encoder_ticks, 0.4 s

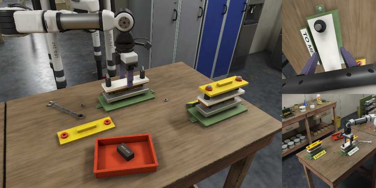R joints 60 100 -82 127 -78 90 -22, 619 31 948, 1 0 -100, 100 0 1, 62. Torso joints 612. Base. Camera 1266 -254 1343, -74 40 -55, 47 88 1
2729,3186,1118,3489,1164,3077,1794,62,612,0,0,2048

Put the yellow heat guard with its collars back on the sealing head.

2757,3219,1190,3431,1230,3131,1728,62,612,0,0,2048
